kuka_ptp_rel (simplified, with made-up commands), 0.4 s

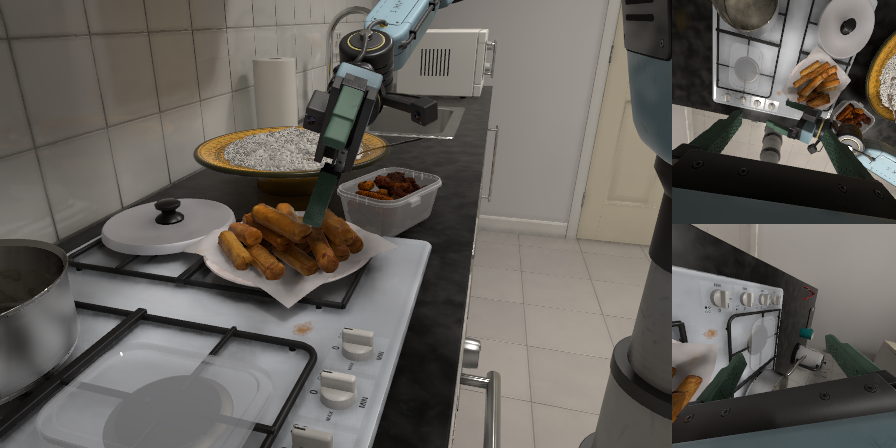R joints 90 41 -119 117 -23 11 -16, 356 10 172, -1 89 -45, -35 41 84, 110. L joints 117 14 -91 85 115 -97 72, 421 15 394, 0 0 -100, 0 -100 0, 110. Torso joints 428. Camera 203 464 322, 28 -88 -38, -96 -29 -1

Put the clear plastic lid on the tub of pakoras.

R: PTP_REL {A1 -14.24, A2 -13.28, A3 6.56, A4 -5.10, A5 7.59, A6 -25.51, A7 8.34}
L: PTP_REL {A1 0.02, A2 -0.05, A3 0.01, A4 0.00, A5 0.01, A6 0.00, A7 0.04}
